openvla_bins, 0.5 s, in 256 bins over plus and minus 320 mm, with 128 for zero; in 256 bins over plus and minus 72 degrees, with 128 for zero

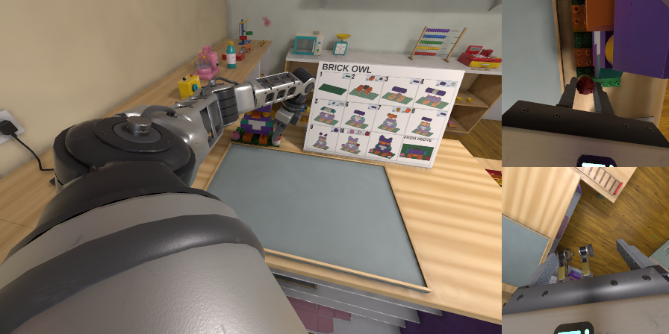R 505 116 45, 0 73 68, 50 59 -63, 110. L 98 -120 729, -24 62 75, 48 -60 64, 30. Base. Head 60 43. Camera 455, 0 -73 -68

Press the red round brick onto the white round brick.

128 128 128 128 128 128 255 128 126 126 128 128 128 117 128 128 128 128 128
